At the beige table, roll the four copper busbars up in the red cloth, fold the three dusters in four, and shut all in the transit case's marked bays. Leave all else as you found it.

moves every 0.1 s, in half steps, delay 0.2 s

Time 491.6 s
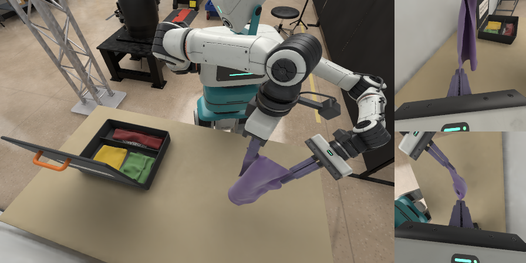C552 R531603310500600501442501419003e478553360 L563640305428566478470499595002e653610382

R495512482497478501500 L524482496505506477500
R495512482500478500500e502506497 L523482498505506477500e477458477
R495512482500478500500e509508494 L521482497505506477500e475456479
R495514482500478500500e507512493 L520480499505506477500
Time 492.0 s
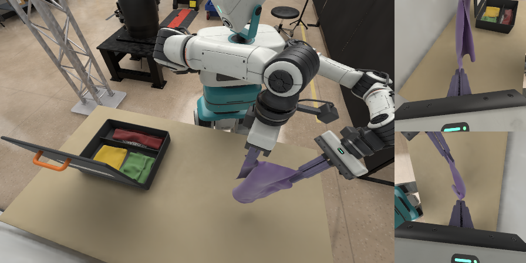C552 R530606306500600500457500410002e479556359 L568635304439578485475499597002e649602377

R496514481500478500500 L518480498505506477500
R494514480500478500500 L516478494505506477500
R494516480500478500500 L514478490504508479500
R495518478500478500500 L513478487503506478500
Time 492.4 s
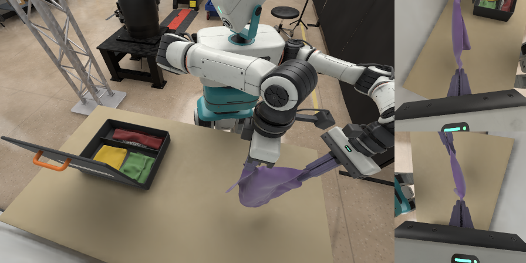C552 R529609302500600500473500404002e480558357 L573631304453588491479499598002e643593373

R498518477500478500500 L513478484504506476500
R497520479500478500500 L511478483504506476500
R497520479498480499500 L508480484504504476500
R497518479497482501500 L508482484501504477500
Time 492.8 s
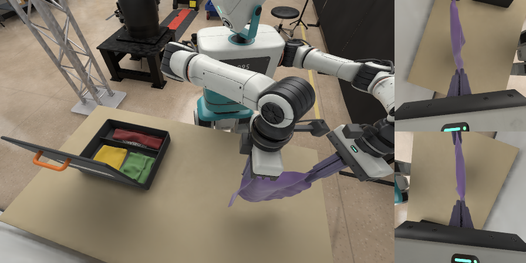C552 R528613297500600501489501401002e483562355 L576626301468595496484499599002e633586367

R497518479499484502500 L507484486501504477500
R498518482500486500500 L509488487503504478500
R499518483500488500500 L506490487503504478500
R498512484500490500500 L505492489501502479500
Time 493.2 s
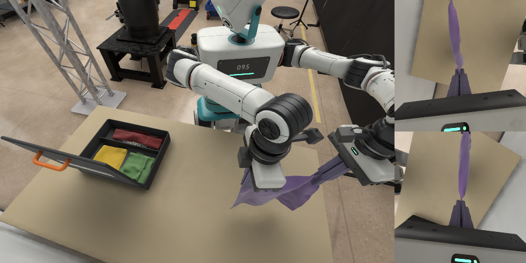C552 R527617293500600500503500400002e485566353 L577622297485599498487500599002e620579364

R499510490500492500500 L504494491501500484500
R500506493 L502498494499500490500
R501504496 L502498497500502493500
R501502498500498500500
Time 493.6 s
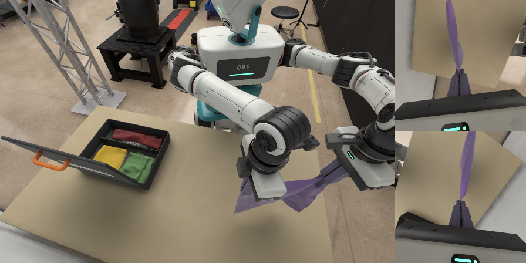C552 R527620290500600500510500401002e488569352 L578621295498600500488500599002e608576362

hold
hold
hold
hold
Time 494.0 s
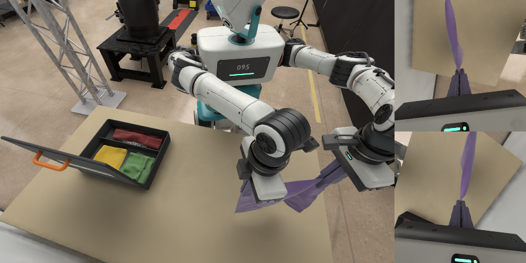C552 R527620289500600500511500401002e489570352 L579620295501600500489500599002e605576361

R498500499
hold
hold
hold
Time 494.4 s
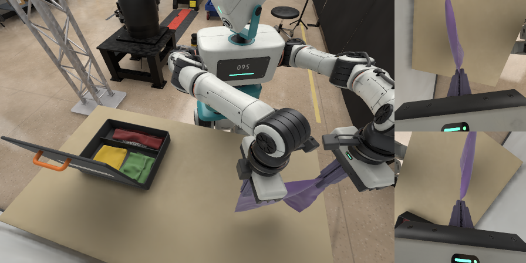C552 R527620289500600500511500401002e489570352 L579620295500600500489500599002e605576361

hold
hold
hold
R502504501 L499504502
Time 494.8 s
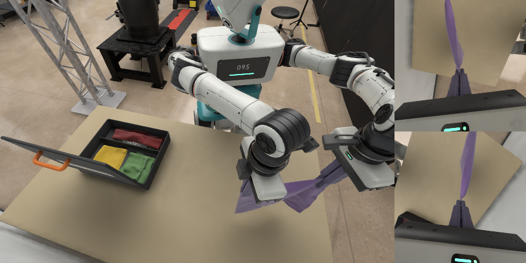C552 R527620289500600500511500401002e489570352 L579620295500600500489500599002e605576361

R501508503 L501508503
R498514506 L499514504
R498520511 L499520509
R497528512 L500528514
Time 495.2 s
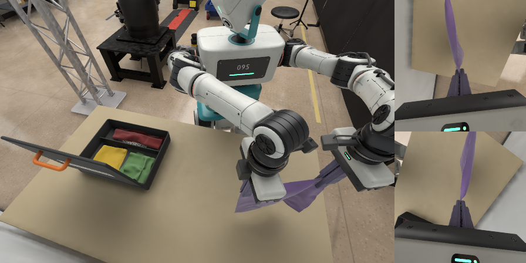C552 R527622290500600500511500401002e488570351 L579622295500600500489500599002e606576361

R498534518 L500532519e539510506
R496534521 L500532522e541508510
R495532523 L499532523
R496532524498500499500 L498532525497500501500
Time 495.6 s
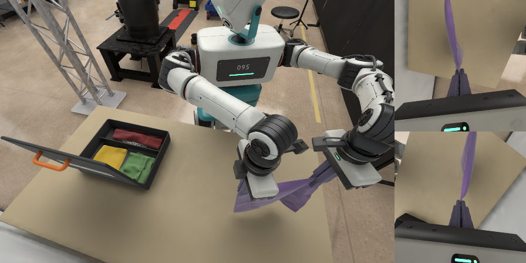C552 R526627292500600500511500401002e480569351 L578627298501600500489500599002e613579362

R497532527496500499500 L497532527
R497530529496500499500 L497530527497500501500
R496528528 L496528528497500501500
R496528528498500499500 L496530528496500499500
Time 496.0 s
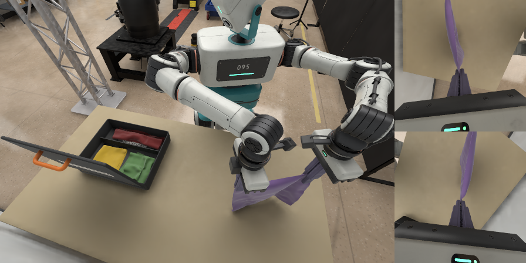C552 R526636299500600498511498401002e471568351 L578635304501600498489502599002e622581364

R497530529496500499500e474492507 L497530529
R495528530496500499500e476490508 L497528529497502501500
R496526528496500499500 L497526529496500499500
R497528529496500499500 L496526531496500499500
